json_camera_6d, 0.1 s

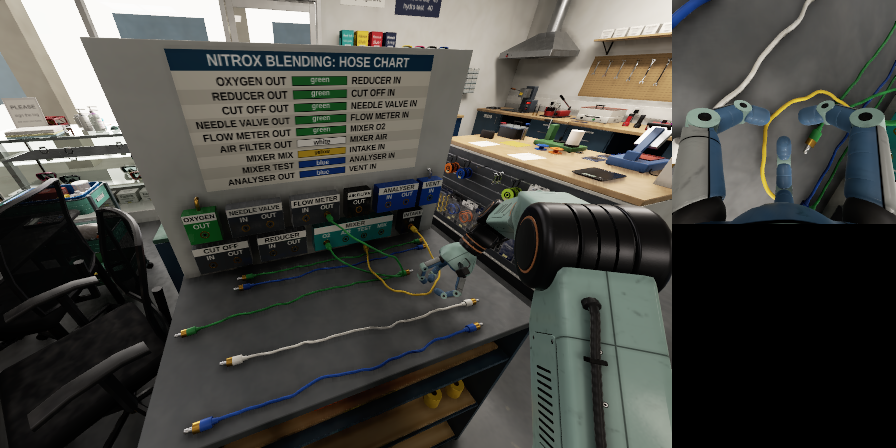R 265 175 697, -53 74 41, -50 -66 56, 35, tips 0 -25 133, 22 13 133, -22 13 132. Base. Head -17 32. Camera 562, 0 -85 -53
{"arm": {"position": [0.265, 0.175, 0.697], "rotation": [-0.682, -0.090, -0.726, -0.504, -0.661, 0.556], "gripper": 0.035, "thumb": [0.000, -0.025, 0.133], "index": [0.022, 0.013, 0.133], "middle": [-0.022, 0.013, 0.132]}, "base": [0.000, 0.000, 0.000], "head": [-0.303, 0.553]}

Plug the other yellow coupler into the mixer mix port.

{"arm": {"position": [0.254, 0.183, 0.704], "rotation": [-0.706, -0.098, -0.702, -0.477, -0.666, 0.573], "gripper": 0.035, "thumb": [0.000, -0.025, 0.132], "index": [0.022, 0.013, 0.133], "middle": [-0.022, 0.013, 0.132]}, "base": [0.000, 0.000, 0.000], "head": [-0.302, 0.553]}
